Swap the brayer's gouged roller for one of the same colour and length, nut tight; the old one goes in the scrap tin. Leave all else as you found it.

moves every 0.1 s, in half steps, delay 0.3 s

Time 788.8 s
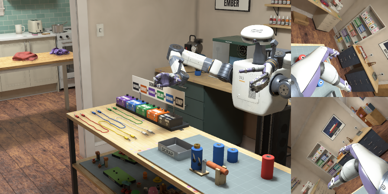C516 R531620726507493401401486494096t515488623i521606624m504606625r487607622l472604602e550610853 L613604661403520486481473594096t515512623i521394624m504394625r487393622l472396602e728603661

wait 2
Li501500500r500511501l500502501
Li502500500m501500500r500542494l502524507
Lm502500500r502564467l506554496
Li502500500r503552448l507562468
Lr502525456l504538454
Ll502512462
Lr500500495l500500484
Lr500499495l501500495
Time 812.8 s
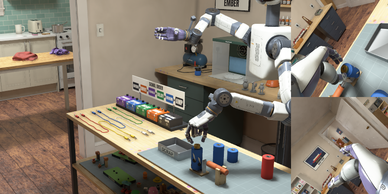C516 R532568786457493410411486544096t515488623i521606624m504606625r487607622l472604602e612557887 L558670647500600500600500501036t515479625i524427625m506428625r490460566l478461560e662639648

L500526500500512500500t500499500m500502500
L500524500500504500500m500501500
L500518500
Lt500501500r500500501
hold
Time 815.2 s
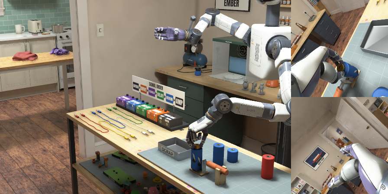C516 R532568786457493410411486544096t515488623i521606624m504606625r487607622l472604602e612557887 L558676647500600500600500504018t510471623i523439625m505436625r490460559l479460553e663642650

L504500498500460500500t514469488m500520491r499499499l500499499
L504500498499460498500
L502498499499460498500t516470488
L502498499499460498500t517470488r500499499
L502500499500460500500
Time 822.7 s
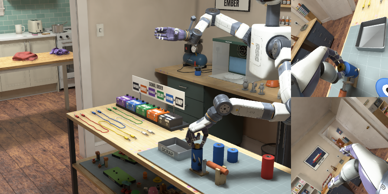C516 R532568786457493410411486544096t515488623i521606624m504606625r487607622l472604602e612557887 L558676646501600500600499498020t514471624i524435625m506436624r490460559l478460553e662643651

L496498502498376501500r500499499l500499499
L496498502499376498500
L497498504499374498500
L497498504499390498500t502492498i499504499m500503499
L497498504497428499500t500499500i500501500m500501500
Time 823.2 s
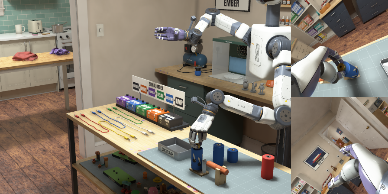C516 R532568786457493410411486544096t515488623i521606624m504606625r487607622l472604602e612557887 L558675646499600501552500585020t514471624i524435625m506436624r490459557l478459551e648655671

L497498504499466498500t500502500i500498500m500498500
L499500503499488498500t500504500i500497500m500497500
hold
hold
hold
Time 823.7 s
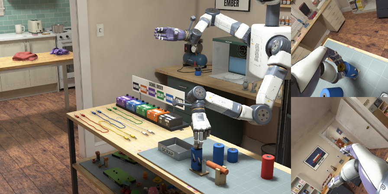C516 R532568786457493410411486544096t515488623i521606624m504606625r487607622l472604602e612557887 L558675647500600500490500599025t514473624i524433625m506433625r490458557l478458551e634654681

L500500500500546500500
L502500499500592500500e583508442
L505500497500620500500
L504498498500622500500m500500499r500501501l500501501
L502498499501622502500t501501500i500499500m500499500r500502503l501502503
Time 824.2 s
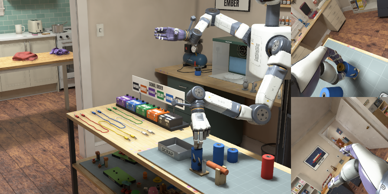C516 R532568786457493410411486544096t515488623i521606624m504606625r487607622l472604602e612557887 L557675647500600500508500600028t514475624i524431625m506432625r490458557l478458551e641655677

L500498500501624502500m500498500r500501506l501503504
L500500500501624502500t501502501m500498501l501501505
L501498497501622502500r500501503
L500498496503620501500r500500502l501501502
L500498496503618501500r500500502l500500502e476444451
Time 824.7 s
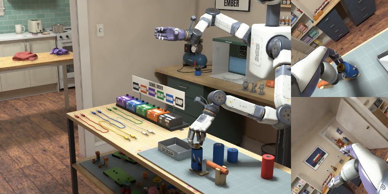C516 R532568786457493410411486544096t515488623i521606624m504606625r487607622l472604602e612557887 L558676647501600499594499534030t515476624i524430625m506431624r490460562l479461555e661647656

L497498495503618501500r500500502
L496498497503618501500i500499500r500500502l500500502
L496498497503618501500
L499498498501620502500t500495500i500503500m500503500r500499501
L500500500501624502500t500494500i500504500m500504500
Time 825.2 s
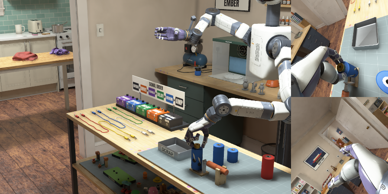C516 R532568786457493410411486544096t515488623i521606624m504606625r487607622l472604602e612557887 L558676646501600499585499447032t515477625i524430625m506430625r490460564l479461558e654634645

L498498501500622500500t500494500i500504500m500505500
L498498501500590500500t500496500i500504500m500504500
L498496501499548498500t500495499i499501500m500501500
L502500499499482498500t501489497i499503499m500503499r500500497l500499498
L502502499499424498500t501484495i499506498m500505498l501500497
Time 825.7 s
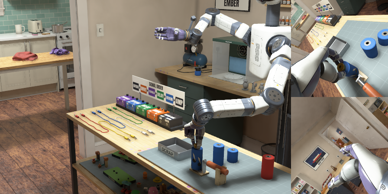C516 R532568786457493410411486544096t515488623i521606624m504606625r487607622l472604602e612557887 L558675646499600500500500400024t515472625i524433625m506434625r490460566l479461559e627624650

L504502498500388500500m500505497l501500497
L502500499500378500500t501485495i499508498m499507497r500500497l501499497
L501498502500378500500l500500498
L499498503498378501500t502486496r499500497l500500498e609532492
L500498504499382503500t503486496r499500497l500500498e585548518
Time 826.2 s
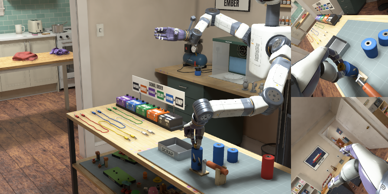C516 R532568786457493410411486544096t515488623i521606624m504606625r487607622l472604602e612557887 L558675646501600500549500413020t514469624i524434625m506435624r491460562l479461556e643630646

L499498503499384503500e560558536
L498500501501380502500r500499497l500499498
L498500501498378501500e509560559
L498500501498378501500
L498498501498376501500r500499499l500499499
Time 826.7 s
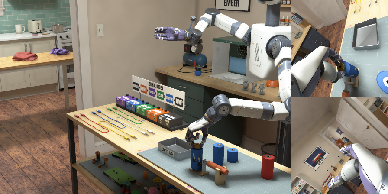C516 R532568786457493410411486544096t515488623i521606624m504606625r487607622l472604602e612557887 L558675646501600500599499484020t514470624i524435625m506435624r490460559l479460553e662642650

L496498502500374500500
L496500502499376498500
L496500502498376496500t503485496r500499499l500499499
L498498501498376496500m500506498
L499498503498400496500t501493498i499503499m500503499
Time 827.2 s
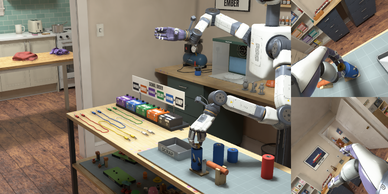C516 R532568786457493410411486544096t515488623i521606624m504606625r487607622l472604602e612557887 L558675647499600501563500577020t514470624i524435625m506435624r490458557l478459551e651654669

L499500503499440498500t499500500i500499500m500499500r500501501l500501501
L500500500499504498500t500503500i500498500m500498500
L502500499499566498500t500504500i500496500m500496500e556506456
L504500500499608498500
L503500501500622500500t500502500i500499500
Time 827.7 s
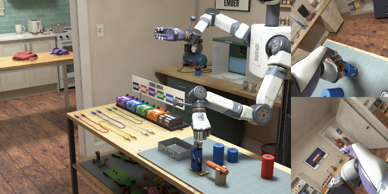C516 R532568786457493410411486544096t515488623i521606624m504606625r487607622l472604602e612557887 L558675647499600500492500600022t513471624i524434625m506434625r490458556l478458551e635654682

L500500500500624500500t500502500r500500502l501500501
L500498500500624500500t501502500i499500500r500501504
L500498500500624500500i500499500m501499500l501502505
L500498500503624501500r500501506l500501504
L501500497503622501500
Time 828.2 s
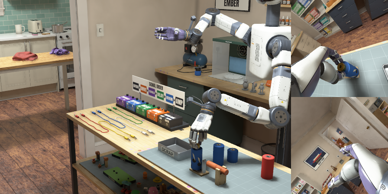C516 R532568786457493410411486544096t515488623i521606624m504606625r487607622l472604602e612557887 L558675647501600500573500568029t514475624i524431625m506431625r490459558l478459552e657652663

L501500497503620501500r500499503l500500502
L498498496503618501500r500500502e463450461
L496498497504618503500l500500502
L497498499504618503500
L497498499501620502500
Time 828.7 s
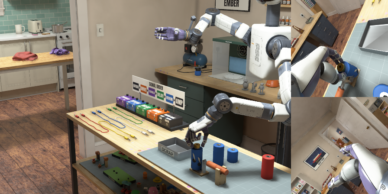C516 R532568786457493410411486544096t515488623i521606624m504606625r487607622l472604602e612557887 L558675646501600499593498463031t515476624i524430625m507430625r490460565l478460557e659637646

L497498499500622500500t500496500i500504500m500504500l501501501
L498498501500624500500
L500498500500606500500t500496500i500504500
L500498500500568500500t500496500i500504500m500504500
L500500500499510498500t500496499i499501500m500501500
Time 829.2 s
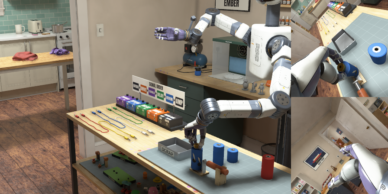C516 R532568786457493410411486544096t515488623i521606624m504606625r487607622l472604602e612557887 L558675646500600500528500404028t515475624i524432625m507432625r490460566l479461559e634627648

L502500499499446498500t501490498i499504499m500503499r500499498l500499498
L504502498500400500500t501485496i499506498m499505498r500500497l501500497
L504500498500380500500l501500497
L503500501500378500500t503486496i499508498m500507498r500500497l501500498
L501500502501378502500r500500497l500500498
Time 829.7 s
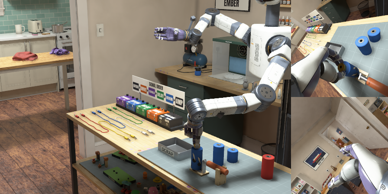C516 R532568786457493410411486544096t515488623i521606624m504606625r487607622l472604602e612557887 L558675646500600500512499401022t514471624i524434625m507435625r490460565l479461558e635628648

L499500503499380503500l500500498e597536503
L499500503499382503500r500500497l500500498e569554531
L499500503501382502500e543562550
L499500503500380500500r499499497l500499498
L499500503498378501500e491562568
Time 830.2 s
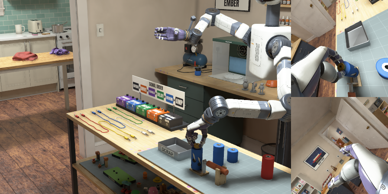C516 R532568786457493410411486544096t515488623i521606624m504606625r487607622l472604602e612557887 L558675646501600500591499458020t514470624i524435625m507436625r491460561l479461555e659638647

L498500501498374501500
L498500501498374501500t504486496r500499499l500499499
L496500502497376499500
L496500502497376499500
L496498502499374498500r500499499l500499499
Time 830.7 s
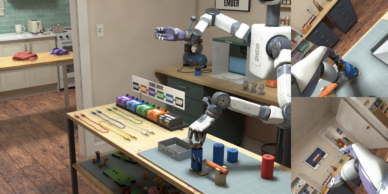C516 R532568786457493410411486544096t515488623i521606624m504606625r487607622l472604602e612557887 L558675647500600501577499564020t514470624i524435625m507436625r490460557l479459552e656652664

L498498501499386498500t502491498i499505499m499504499
L499498503499424498500t500498500i500501500m500501500r499500500l500501500
L499500503497462499500t500502500i500499500m500498500r500501501l500501501
Lt500504500i500497500m501496500
L500500500t501504500i500496500m500496500
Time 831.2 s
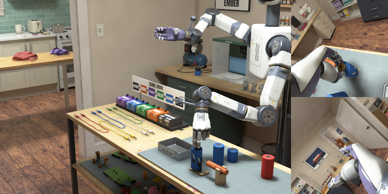C516 R532568786457493410411486544096t515488623i521606624m504606625r487607622l472604602e612557887 L558675647500600501495499600021t515471624i524434625m506435625r490458556l478458551e635655682

Lm500497500
Lt500502500r500500502l501501502
L500500500500498500500i499499500m500499500r500499504l501501504
Lt500501500r500500505l501501503
L500500500500514500500
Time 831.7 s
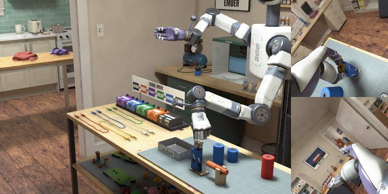C516 R532568786457493410411486544096t515488623i521606624m504606625r487607622l472604602e612557887 L558675647500600500490500600030t515475624i525430625m507431625r490459557l478459552e633654683

L499500498500556500500l500500502e550506462
L501500497500596500500r500500502
L504500498500618500500l500500502
L504500500500624500500r500500502l500500502
L503498501500624500500r500500502
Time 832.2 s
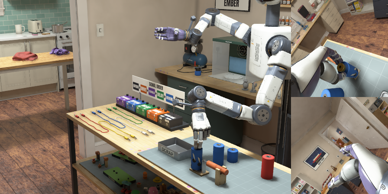C516 R532568786457493410411486544096t515488623i521606624m504606625r487607622l472604602e612557887 L557675647500600500512500599031t515476624i524430625m507430625r490459563l478460556e641655677

L500498500503624501500
L499498498503624501500l501500501
L501498497501624502500
L501498497501622502500
L501498497503618501500e474446451
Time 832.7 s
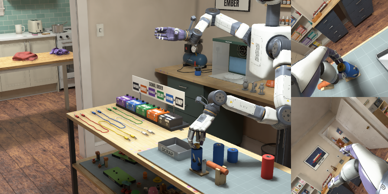C516 R532568786457493410411486544096t515488623i521606624m504606625r487607622l472604602e612557887 L558675647501600500591499541031t515476624i524430625m507430625r490459565l478460559e660648657

L498498496503620501500
L497500499503622501500
L496498497503624501500
L497500499503622501500t500495500i500505500m500505500
L498498501501624502500
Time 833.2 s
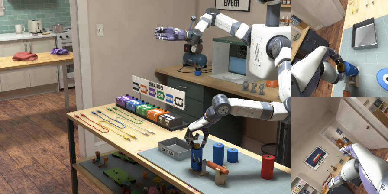C516 R532568786457493410411486544096t515488623i521606624m504606625r487607622l472604602e612557887 L558675646501600499582499443031t515476624i524430625m507430625r490459566l479460559e652635646

L500498500501616502500i500505500m500505500
L500496500500578500500t500499500i500501500m500501500
L500498500499530498500t501494498i500503499m500502499r500500499l500500499
L502500499499464498500t501487496i499506498m499505497r500500497l500500497
L502502499500412500500t501485496i499507498m499506497
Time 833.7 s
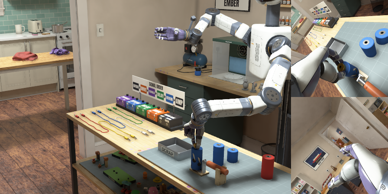C516 R532568786457493410411486544096t515488623i521606624m504606625r487607622l472604602e612557887 L558675646499600501496500400023t515472624i524434626m507434626r490459566l479460559e627624650

L504500498500382500500t501490498i499505499m500504499r500500497
L503498501500376500500t502489497i499506498m500504499r500500497l501499498
L501500502500376500500t502488497i499507498m500506498l501499498
L500500500498376501500t503487496i499508498m500507498r500500497l500499498e604536499
L501500502499378503500l500500498e579554528
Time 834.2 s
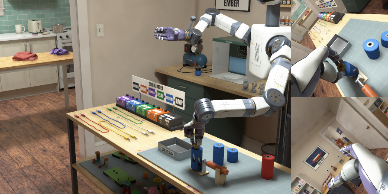C516 R532568786457493410411486544096t515488623i521606624m504606625r487607622l472604602e612557887 L558675646501600500545500411021t514470624i524434625m506435625r490460562l479460556e645632646

L501500502499380503500r499500497l500500498e551564548
L499500503499380503500l500500498
L498500501498378501500e497562567
L498500501498374501500t503486496r500499499l500499498
L498500501500374500500
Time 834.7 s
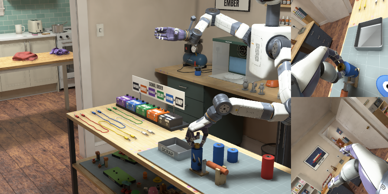C516 R532568786457493410411486544096t515488623i521606624m504606625r487607622l472604602e612557887 L558675646501600500600499502020t514470624i524435625m506435625r490460558l479459553e662644652

L498500501500376500500
L498500501499376498500r500499499
L498500501497376499500
L498498501496382497500t502490497i499506498m500504498
L498498501499416498500t501496499i500502499m500501499
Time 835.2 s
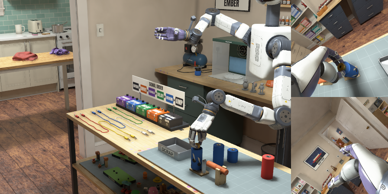C516 R532568786457493410411486544096t515488623i521606624m504606625r487607622l472604602e612557887 L558675647499600501557499582020t515470624i524435625m506436625r490459557l478458551e648655672

L498500501499462498500t500501500i500499500m500499500r500501501
L500500500499530498500t500503500i500497500m500497500e525502480
L502500499499584498500t500504500i500496500m500496500
L504500498500616500500t500503500
L502500499500624500500t500502500e601490417
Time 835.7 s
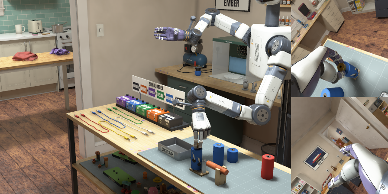C516 R532568786457493410411486544096t515488623i521606624m504606625r487607622l472604602e612557887 L558675647500600500494500600023t514472624i525434625m506434625r490459557l478458551e636655682

L500498500500624500500r500500502l500500502
L500498500501624502500i499499500m500499500r500499504l500501503
L500498500501624502500t501501500r500500505l501502506
L500498500501624502500l500501504
L499498498503620501500e506438431
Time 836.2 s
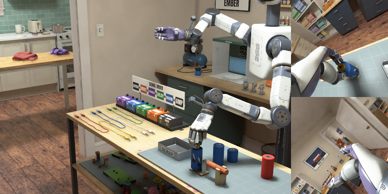C516 R532568786457493410411486544096t515488623i521606624m504606625r487607622l472604602e612557887 L558675646501600500579499562030t514475624i525430625m507430625r490459558l478458552e657651662

L501498497503618501500r500500502l500500502
L498498496504620503500
L496498497503622501500r500500502e424460484
L496498497503624501500r500500502l500500501
L498498501503624501500t500497500i500504500m500504500r500501502l501501502
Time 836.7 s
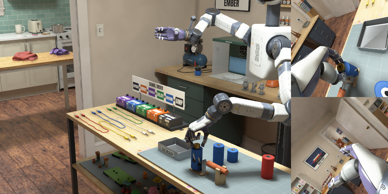C516 R532568786457493410411486544096t515488623i521606624m504606625r487607622l472604602e612557887 L558675647501600499594498465032t515476624i524430625m507430625r490459563l478460557e657637646

L497498499501624502500
L498498501501618502500i500504500m500504500
L498498501500586500500t500497500i500504500m500504500
L500498500499542498500i500504500
L502500499499476498500t500497500i500501500
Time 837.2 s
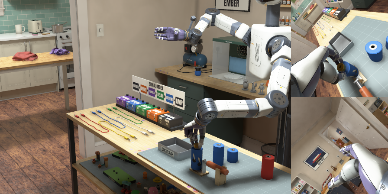C516 R532568786457493410411486544096t515488623i521606624m504606625r487607622l472604602e612557887 L558675646499600500507500400026t515474624i524433625m507433625r490460566l479461560e631626649

L504502498500420500500i500502499
L504502498500386500500t500491498i499504499m500503499r500500498l500500498
L504500498500376500500t502486496i499507498m499506497r500500497
L502498499500374500500m499507497l501500497
L500498500501376502500t502486496i499509498m499509497r500500497
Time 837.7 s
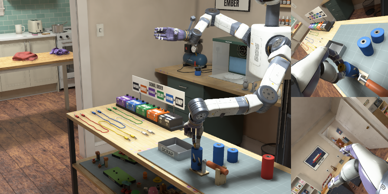C516 R532568786457493410411486544096t515488623i521606624m504606625r487607622l472604602e612557887 L558675646500600500531500405022t514472624i524435625m507435625r490460566l479461559e638629647

L500498500499376503500t502487497m500509497r500500497l501499497e588534507
L501498502499378503500
L501498502498380501500r500500497l500500498e533548541
L500500500498380501500t502486496r500500497l500500498
L497500499500376500500
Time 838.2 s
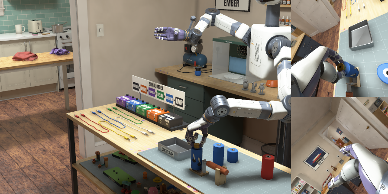C516 R532568786457493410411486544096t515488623i521606624m504606625r487607622l472604602e612557887 L558675646501600500595499469020t515471624i524436625m506436625r491460561l480461555e661638647

L497500499498376501500
L498500501498376501500r499499498l500499498
L498498501498378501500
L498498501499378498500
L498498501499378498500t501488497i498506498m500506498r500499499
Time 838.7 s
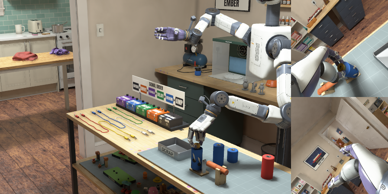C516 R532568786457493410411486544096t515488623i521606624m504606625r487607622l472604602e612557887 L558675647500600500575500566020t515471624i524436625m506436625r491460558l479460553e655652664

L498498501499408498500t500495499i499503499m500502499r500499500
L498498501499450498500t500501500i500499500m500499500r500500501
L500500500499482498500t501503500i501497500m500497500l500500501
Lt501504500i500495500m500496500
Lt501504500i500496500
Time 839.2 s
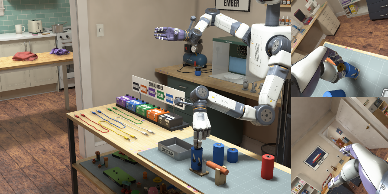C516 R532568786457493410411486544096t515488623i521606624m504606625r487607622l472604602e612557887 L558675647499600500494500600022t515472624i524436625m506435625r490459557l479459551e635653680

Lt500502500i500497500
L498500501m500499500r500500502l501502502
Li500499500m500499500r500499505l501502503
L500500500502502499500r500501506l500501505
L502500499502536499500l500500504e533506473
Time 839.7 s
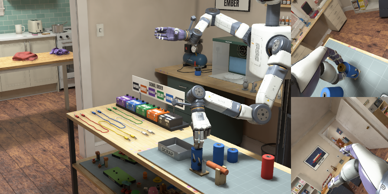C516 R532568786457493410411486544096t515488623i521606624m504606625r487607622l472604602e612557887 L558675647500600500490500599031t515476624i524430625m506431625r490459558l478460552e634653681

L502500499500582500500r500501503
L504500498500614500500r500500502l501500502
L504500498501624502500e603488418
L502498499501624502500
L501500502501624502500r500500501l500500501
